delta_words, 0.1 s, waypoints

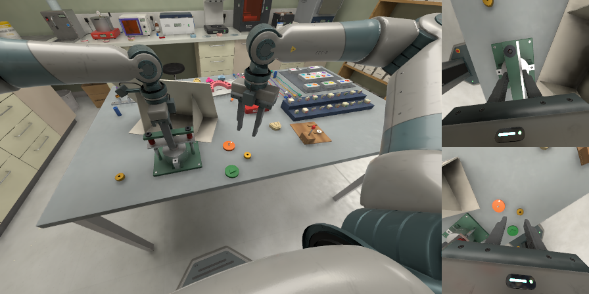R 96 353 405, 0 100 0, 85 0 -52, 48. L -184 389 389, 0 100 0, -23 0 97, 40. Camera 501, 0 74 67, 100 0 0

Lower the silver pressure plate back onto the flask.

R right 0 tipaway 0 L down 3 tipaway 0 close 10
